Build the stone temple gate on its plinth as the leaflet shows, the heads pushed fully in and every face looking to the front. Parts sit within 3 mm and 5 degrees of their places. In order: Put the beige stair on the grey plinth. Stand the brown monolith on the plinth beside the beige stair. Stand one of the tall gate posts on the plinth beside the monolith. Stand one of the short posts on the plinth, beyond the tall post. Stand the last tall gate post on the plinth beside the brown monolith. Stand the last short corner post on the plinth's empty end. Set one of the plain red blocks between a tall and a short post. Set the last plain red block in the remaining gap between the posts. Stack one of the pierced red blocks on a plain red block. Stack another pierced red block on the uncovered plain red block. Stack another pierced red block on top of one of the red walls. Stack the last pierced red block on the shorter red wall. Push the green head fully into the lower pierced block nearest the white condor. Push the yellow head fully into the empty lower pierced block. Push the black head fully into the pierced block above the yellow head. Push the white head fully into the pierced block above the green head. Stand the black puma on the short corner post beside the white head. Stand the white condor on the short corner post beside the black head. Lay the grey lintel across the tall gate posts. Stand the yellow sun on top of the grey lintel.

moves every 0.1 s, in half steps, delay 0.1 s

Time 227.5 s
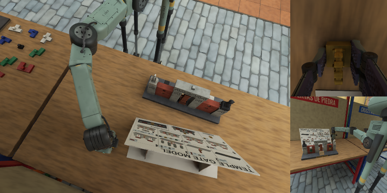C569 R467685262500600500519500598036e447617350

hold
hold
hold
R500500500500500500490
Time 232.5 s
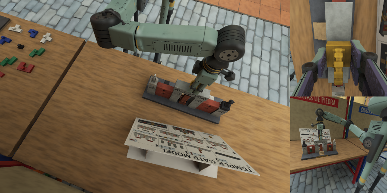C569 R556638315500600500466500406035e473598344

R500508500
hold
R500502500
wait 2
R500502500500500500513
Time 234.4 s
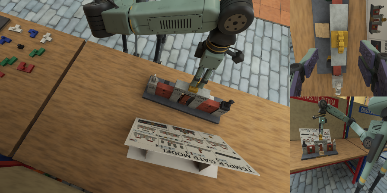C569 R554619318506599490466492406068e469589349

R461502565517500509508
R469518554517500511500
R480516535513500508500
R492510515
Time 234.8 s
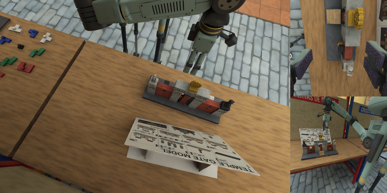C569 R547616330502600496466497406081e464587352

hold
hold
R500500500
hold
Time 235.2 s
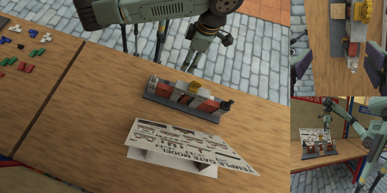C569 R546617332500600499466500406081e463588351

hold
hold
hold
hold
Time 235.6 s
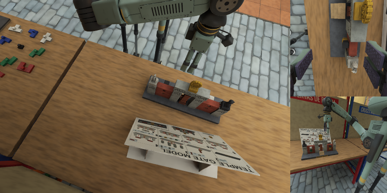C569 R546617332500600500466500406081e463588351

hold
hold
hold
hold
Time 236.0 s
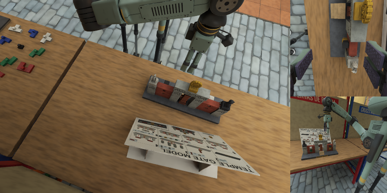C569 R546617332500600500466500406081e463588351

done
